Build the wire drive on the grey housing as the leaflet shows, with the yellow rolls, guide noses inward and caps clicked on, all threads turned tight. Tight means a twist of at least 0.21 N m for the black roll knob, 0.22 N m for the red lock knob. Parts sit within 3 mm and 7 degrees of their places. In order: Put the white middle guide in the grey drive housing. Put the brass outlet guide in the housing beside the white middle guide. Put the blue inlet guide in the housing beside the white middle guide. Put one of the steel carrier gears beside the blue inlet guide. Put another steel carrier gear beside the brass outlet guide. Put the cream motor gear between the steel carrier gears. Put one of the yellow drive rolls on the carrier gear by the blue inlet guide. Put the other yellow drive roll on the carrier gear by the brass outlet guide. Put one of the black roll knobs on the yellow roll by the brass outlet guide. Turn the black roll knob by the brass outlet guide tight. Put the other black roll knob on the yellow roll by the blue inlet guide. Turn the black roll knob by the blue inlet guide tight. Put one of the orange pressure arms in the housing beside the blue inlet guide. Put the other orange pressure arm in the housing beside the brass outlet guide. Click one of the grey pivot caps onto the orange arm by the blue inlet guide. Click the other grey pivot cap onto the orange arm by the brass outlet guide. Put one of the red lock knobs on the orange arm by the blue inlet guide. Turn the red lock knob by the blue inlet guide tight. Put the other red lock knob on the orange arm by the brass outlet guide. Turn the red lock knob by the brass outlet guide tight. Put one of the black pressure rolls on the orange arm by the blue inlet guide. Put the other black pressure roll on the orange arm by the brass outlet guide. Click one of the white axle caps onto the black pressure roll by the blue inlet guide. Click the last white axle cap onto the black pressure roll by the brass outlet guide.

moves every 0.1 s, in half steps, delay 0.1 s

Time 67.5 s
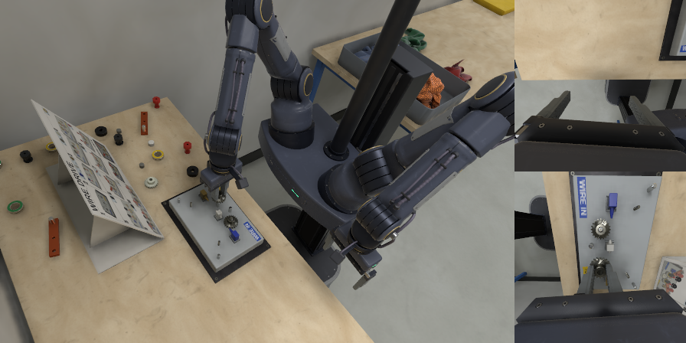C550 R500714401500600500427500432021e508599455 L582705346500600500447500585110e625588375

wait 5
R501500502
R501502502
R501506502
R501508502
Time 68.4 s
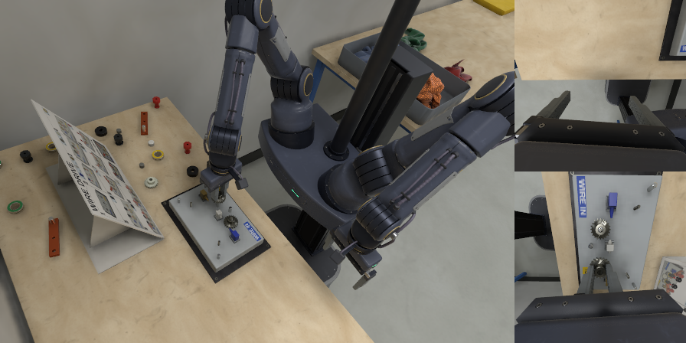C550 R500715401500600500427500432021e508599454 L582705346500600500447500585110e625588375

R501510502
R501510502
R501510502
R501508502
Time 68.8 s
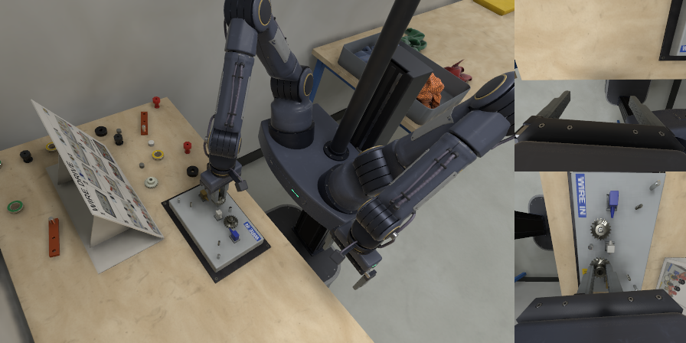C550 R500717401500600500427500432021e507600453 L582705346500600500447500585110e625588375

R501508502
R501510502
R499510502
R499508502
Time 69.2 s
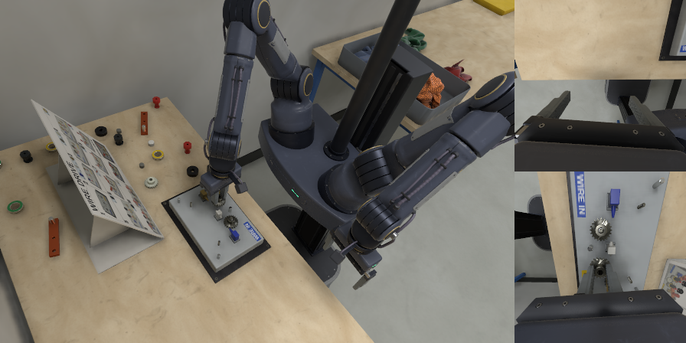C550 R501720401500600500427500432021e507601451 L582705346500600500447500585110e625588375

R501510502
R501510502
R501510502
R501508502
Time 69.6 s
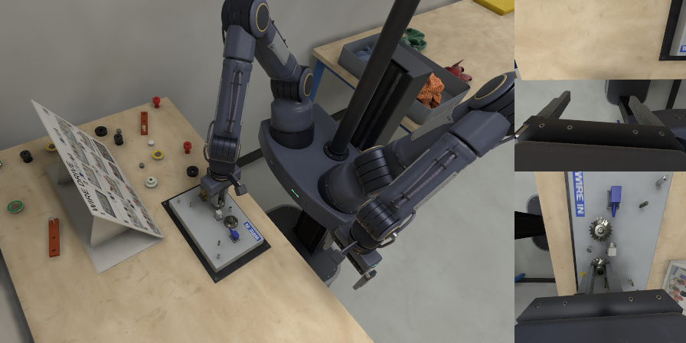C550 R500722401500600500427500432021e506602450 L582705346500600500447500585110e625588375

R501508502
R501508502
R501510502
R499508502
